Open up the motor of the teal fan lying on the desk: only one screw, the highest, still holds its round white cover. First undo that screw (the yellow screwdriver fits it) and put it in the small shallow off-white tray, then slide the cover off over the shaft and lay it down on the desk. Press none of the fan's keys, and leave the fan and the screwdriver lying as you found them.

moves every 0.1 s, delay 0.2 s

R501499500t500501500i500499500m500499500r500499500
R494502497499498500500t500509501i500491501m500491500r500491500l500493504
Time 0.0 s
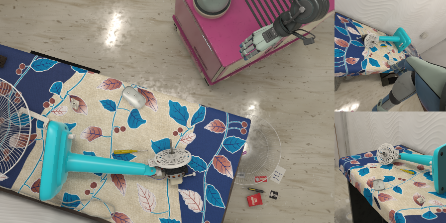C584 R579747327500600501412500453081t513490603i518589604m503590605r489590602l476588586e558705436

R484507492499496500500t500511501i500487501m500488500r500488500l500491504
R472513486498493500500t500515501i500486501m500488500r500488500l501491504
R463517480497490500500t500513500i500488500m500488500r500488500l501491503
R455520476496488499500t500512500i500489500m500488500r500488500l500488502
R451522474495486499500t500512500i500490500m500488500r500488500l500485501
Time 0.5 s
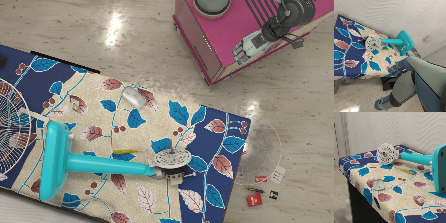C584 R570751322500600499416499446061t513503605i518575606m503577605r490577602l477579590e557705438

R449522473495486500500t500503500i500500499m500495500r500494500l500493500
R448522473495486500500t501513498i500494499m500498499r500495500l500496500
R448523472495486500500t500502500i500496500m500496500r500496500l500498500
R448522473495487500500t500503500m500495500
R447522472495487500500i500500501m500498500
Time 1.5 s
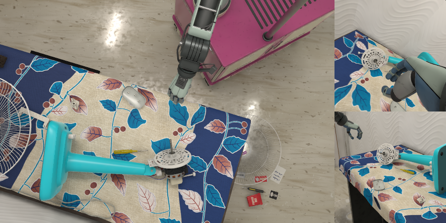C584 R515776290507599486453490412021t513526603i518557605m503560605r490561602l477563592e555705419

R454520477496489500500e482510454
R452521475496487500500
R451522473496486500500
R449523472496486500500
R449523472495486499500
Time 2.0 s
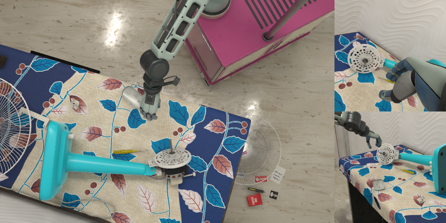C584 R490787276512597481474484405030t513518605i518561606m503561605r490561602l477563592e546709394

R448524472495486499500e452533456
R449523471495487500500
R459526471496489500500
R469530474497492500500
R482532475498495500500
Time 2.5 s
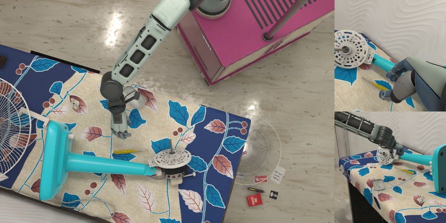C584 R465799261518596477497477403030t513518605i518561606m503561605r490561602l477563592e521726370

R492533477499497500500
R498527482
R500522486
R501511492
R501504498
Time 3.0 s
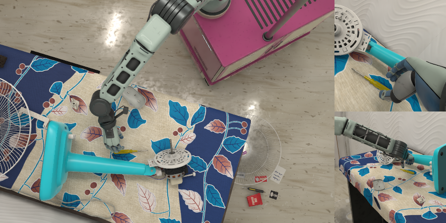C584 R455817248520595476506474404030t513518605i518561606m503561605r490561602l477563592e507742357

hold
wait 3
R501498501
R501497501
hold
hold
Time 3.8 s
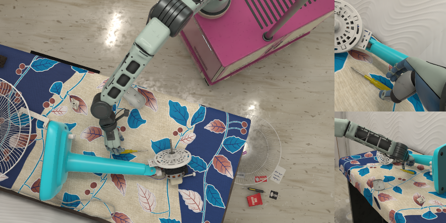C584 R455819246520595476505474404030t513518605i518561606m503561605r490561602l477563592e506744355

hold
R502506495
R503514489
R502516487502499500500e499515485
R502512488503499500500e501515484
R502511489505500500500
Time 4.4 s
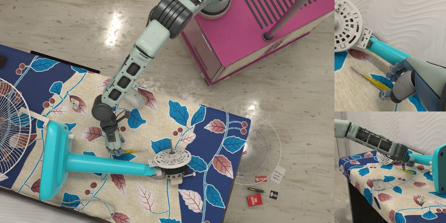C584 R456822244520595476505474404030t513518605i518561606m503561605r490561602l477563592e506747353

R501509491506500501500
R501508495507500501500
R501507498507500500500
R500507499507500500500
R500506499506500501500
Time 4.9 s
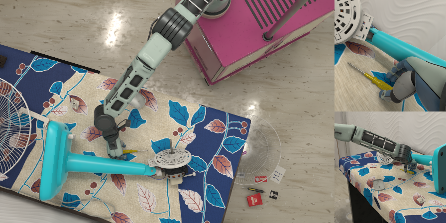C584 R456829239520597486506484401030t513518605i518561606m503560605r490561602l477563592e507754346

R501503500504500501500
R501501501
hold
Rt500499500
Rt500505500i500495500m500496500r500495500l500496500
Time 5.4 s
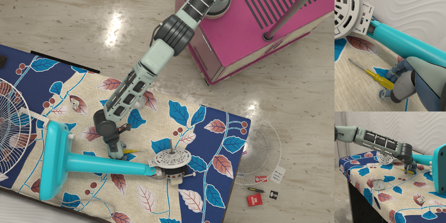C584 R456832239519598495506493400029t513519605i518561606m503560605r490561602l477563592e509757342

Rt500506500i500494500m500495500l500495500
Ri500494500m500495500r500495500l500495500
Rt500506500i500494500m500495500r500494500l500495500
Rt499505500i500494500m500495500r500495500l500495500
Rt499506500i500494500m500495500r500494500l500495500
Rt499507499i500493499m500495500r500494500l500495500
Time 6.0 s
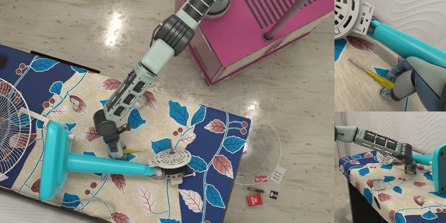C584 R456832239519598495506494400019t513523605i518554606m503555605r490555602l477557592e509757342

Rt500503499i500498499m500495500r500494500l500495500
Rm500495500r500499499l500495500
Rt500510497i500495498m500499499r500498499l500494500
Rt501523493i499489497m500496498r500497499
Rt503533486i499483494m500493496r501497499
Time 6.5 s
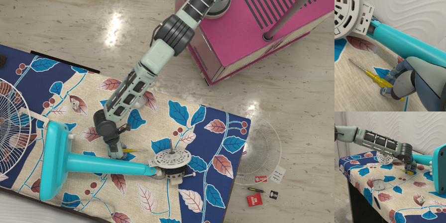C584 R456832239519598495506494400013t513524605i518549605m503548606r489548603l476549592e509757342

Rt504536483i499482492r501496498
Ri498481491m501492496r501495498l501499500
Rr500496499l501498499
Ri502479491m501492496
Rm500491496r500497499
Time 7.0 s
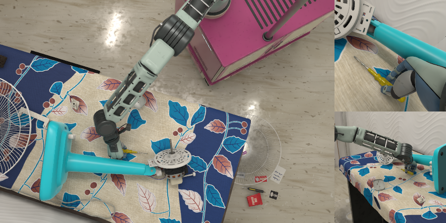C584 R457832239519598495506493400009t515528605i515550606m503548605r490546601l477545592e509757342

hold
R500498501499500500500
R500493502495500500500
R500487503490500499500
R500483508488500499500
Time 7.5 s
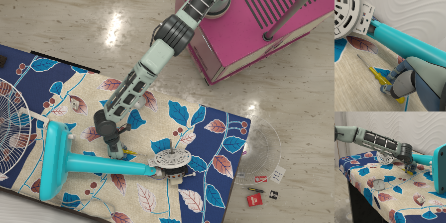C584 R457832239519598494506493400008t516528605i516550606m502548605r490545602l477543591e509757342

R500481513489500500500
R500477518493500500500
R500473521497500499500
R500469523
R499469523499500500500e509480516
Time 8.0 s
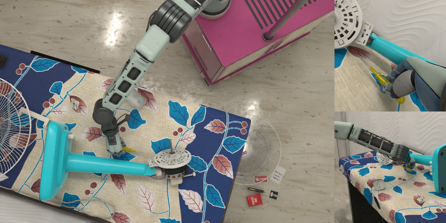C584 R456823243520595477506475403008t516529605i515551606m502548605r490545601l477543591e506747352

R500475518
R500482513
R500490508
hold
hold
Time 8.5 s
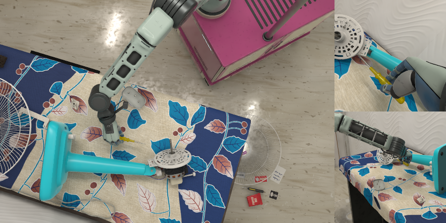C584 R456810253521595475506474404008t516529605i515551606m502548605r490545601l477543591e509738361

hold
Rt501533483i501486495r500498499l504494497
Rl505493496
hold
Rt500530484i501482494l502496497
Rt498529485m502490495l501497497
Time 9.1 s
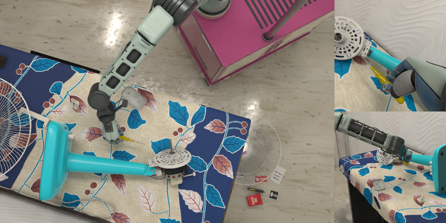C584 R456809254521595476506474404008t517530604i516552607m502548605r489545601l480540590e510737361

Rt498528486i501485496
Rt497528486l501498497
hold
hold
R506496501507503492500l501498497
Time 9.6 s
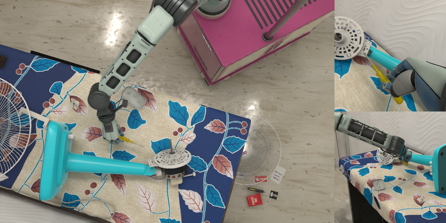C584 R456809254521595476506474404007t519532604i516555607m503549606r489544601l483535585e510737361

R511493502514506483500i500486496
R514492502517507478500l501498497
R515493503518508477500l500498497
R516494503519508476500l500499497
R515493503519508477500l500499497
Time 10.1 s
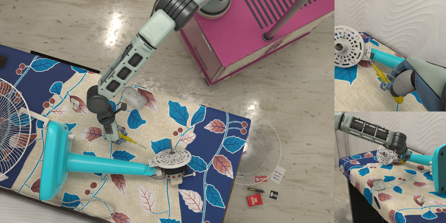C584 R460807255539592490496491400007t519533604i516556607m503550606r489545601l484532580e510740358

R516494503519508477500
R517493504519508476500e495515488
R516494504518508476500
R517494504519508476500
R516495505519508476500
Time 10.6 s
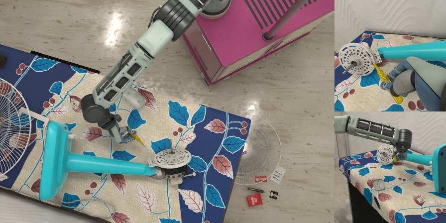C584 R469803258574566512486533407007t519534604i515556607m503550606r489545601l485530577e508747351

R517495505519508476500
R517495505519508476500
R517495506519508477500
R517495506519508477500e500502499
R518495506518508476500e501499500
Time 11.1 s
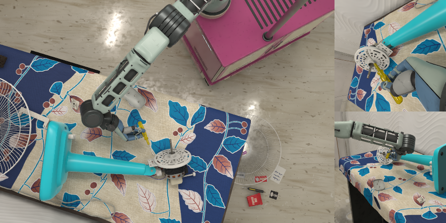C584 R479800260597521515496569428007t519534604i515556607m503550606r489545601l485530577e505753349

R519495506518508476500e502496502
R518495507519508476500e501493506
R519495507519508477500e496490512
R519495508519508477500e496488514
R519494508519508477500
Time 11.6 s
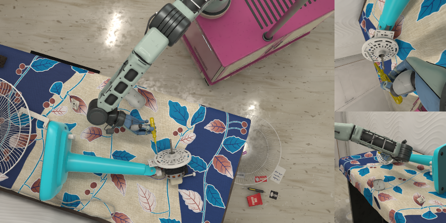C584 R488796263598479502519586453007t519534604i515556607m503550606r489545601l485530577e505751350

R520494507519508477500e500486514
R520494508519508477500e498485518
R520494508518508477500
R520496504518507478500
R519500498516507481500
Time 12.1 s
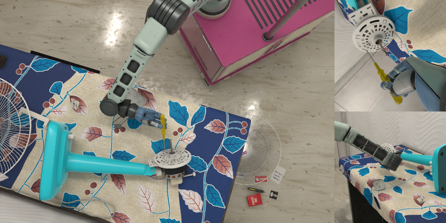C584 R498792266575442470556581482007t519534603i515556607m503550606r489545601l485530577e504743358

R513506491510505488500
R508511485505502495500
R504513482
R503510484
R502506491
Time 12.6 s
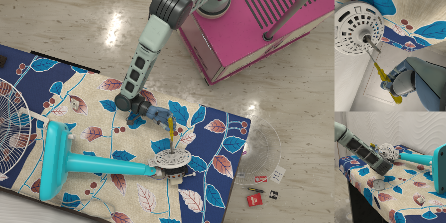C584 R505794262553433448575565494007t519534603i515556607m503550606r489545601l485530577e506741359

hold
hold
R500499500496500499500
R499498499492499498500
R499498499490499499500
